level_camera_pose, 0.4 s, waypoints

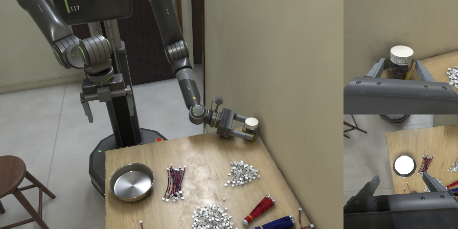R -222 551 709, 0 100 0, 99 0 17, 110. L 239 791 873, 94 20 -28, -29 0 -96, 76. Camera 1583, -5 62 78, 100 8 0
R444638427500600500599500517110 L560698468594520472471500404076

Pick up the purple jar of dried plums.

L560698468594521472471501404076
